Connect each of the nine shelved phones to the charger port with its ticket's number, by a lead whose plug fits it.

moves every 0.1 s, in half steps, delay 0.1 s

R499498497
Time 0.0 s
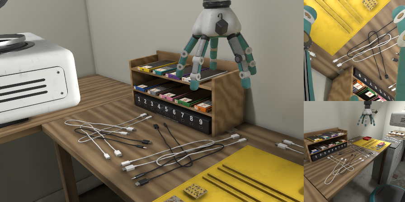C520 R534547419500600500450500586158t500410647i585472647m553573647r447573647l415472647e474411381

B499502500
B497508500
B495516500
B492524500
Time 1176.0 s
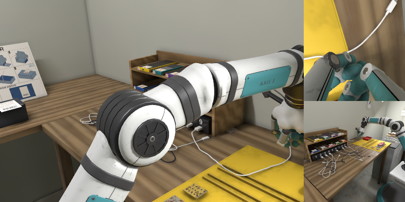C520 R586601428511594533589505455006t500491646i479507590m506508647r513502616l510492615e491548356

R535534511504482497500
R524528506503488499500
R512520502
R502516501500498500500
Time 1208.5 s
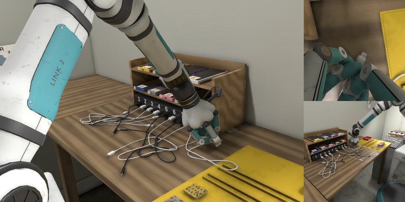C520 R539610454545589503466520408012t500488632i479507591m510512631r514500616l511489615e472492381

R476490507498476499500
R470490509498470499500
R469492515498468499500
R470496517498466499500
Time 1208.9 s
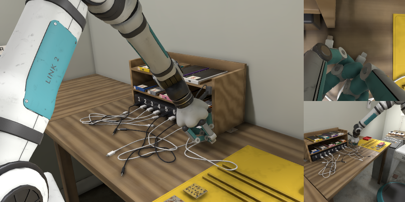C520 R534609457545589510483519403012t500488632i479507591m510512631r514500616l511490615e470490379

R471500523500466500500
R473500524502468501500
R478498520500474500500
R482498513500482500500
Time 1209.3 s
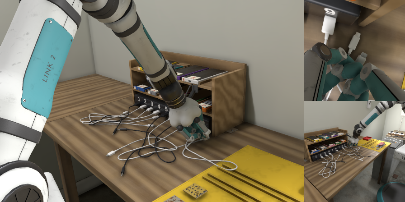C520 R528609463541589521509519402012t500488632i479507591m510512631r514500616l511490615e468488378

hold
R498498499502498501500
hold
R499498497500500500500
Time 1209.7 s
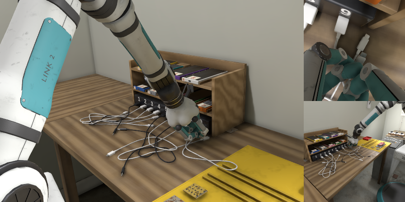C520 R527609464540589523513519403012t500488632i479507591m510512631r514500616l511490615e467488378

hold
hold
hold
hold
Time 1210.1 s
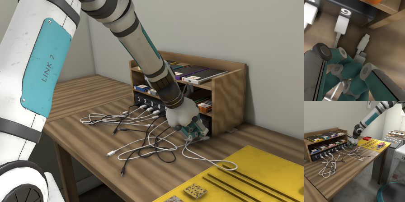C520 R526609464540589523513519403012t500488632i479507591m510512631r514500616l511489615e468488378

hold
R510500503500498500500
R520504509499496502500
R527506513501494503500
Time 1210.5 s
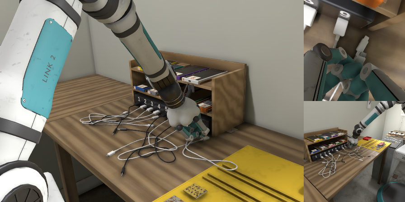C520 R528609465539589523514519403012t500488632i479507591m510512631r514500616l511489615e468489379

R529508514502494501500
R523508508
R510510503500498500500
R502508501
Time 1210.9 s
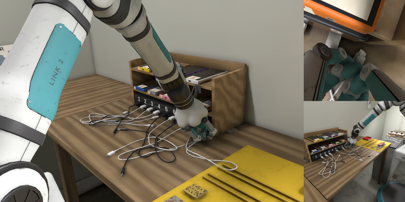C520 R533612467538589524517519403012t500488632i479507591m510512631r514500616l511490615e472492381

R498508499m496496496
hold
R499506497
hold
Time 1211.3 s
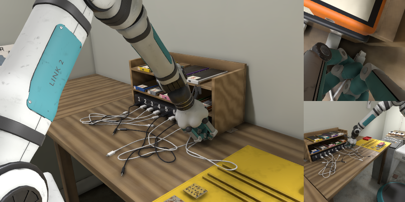C520 R533612468538589525518520404012t500488631i479507591m510512631r514500616l511490615e472492382

hold
hold
hold
hold
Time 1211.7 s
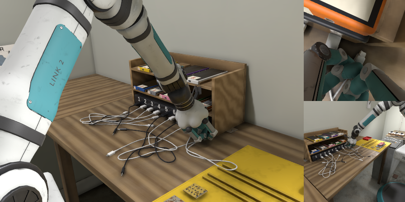C520 R533612468538589525518520404011t500488632i479507591m510512631r514500616l511490615e472493382

hold
hold
hold
Rt500501499m499499499r500498498l501502499
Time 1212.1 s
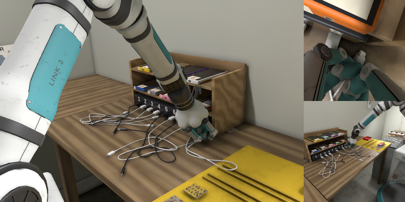C520 R533612467538589526518520404012t500488631i479507591m509512631r514500616l511490615e472492381

hold
hold
Rr500498499
hold
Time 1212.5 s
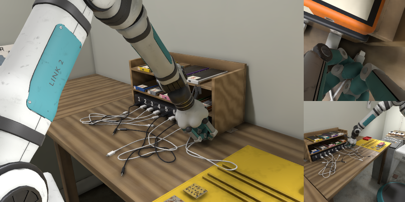C520 R533612468538589526518520404012t500489631i479507591m510513632r514501616l511490615e472492381

hold
Rt500499500m499500500
Rm501502501
hold
Rt500499500m501502501
hold
Rm501502501
Rt500499500
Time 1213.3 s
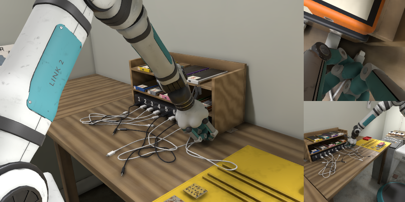C520 R533612467538589525518520404016t500487631i479507591m512516634r515501617l511489615e472492382

hold
Rm501501501
Rt500499500m501501501
Rm501501501
Rm501501501
R498504499t500487504m505507506r497486485l505513486
R498498499t500485501m505507506r497485483l506514484
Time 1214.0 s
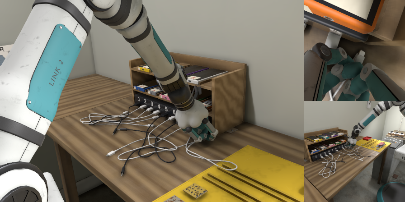C520 R533612467538589525518520404016t500488631i479507591m513517635r515501617l511489615e472492381

R496490500t500485501m505506506r497485483l506514484
R490482497497500496500t500485499m504505505r497485483l506514484
R484474491497502494500t500486499m503505505
R474474485495504488500t500488502m503505505
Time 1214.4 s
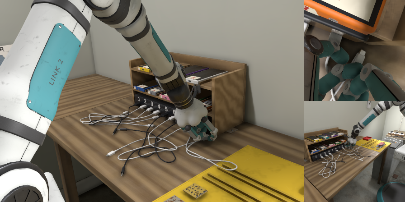C520 R532610467539589524518519403035t500470632i479507591m519525643r514500615l511490614e470490380

R466482483494504485500t500495503l506514484
R468488487496502486500t500500503
R477492487496502491500t500502502
R489494491498502495500t500501502
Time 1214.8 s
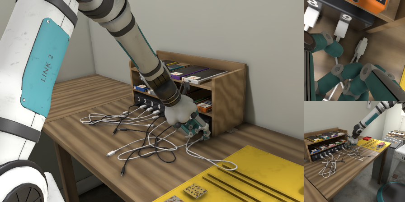C520 R526607465547586521517514403043t500462634i479507590m521529647r514500615l511490614e466488379

Rt500500502
Rt500500502
hold
Rt500494502m494491500
Rt500515500m493491501
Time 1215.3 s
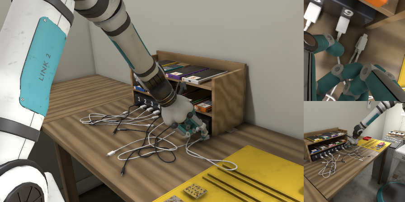C520 R525606464549585520517513402042t500463637i479507590m521529647r514500615l511490614e464488379

Rt500523499m493490500
Rt500522499m494492499
Rt500510500
Rt500502502
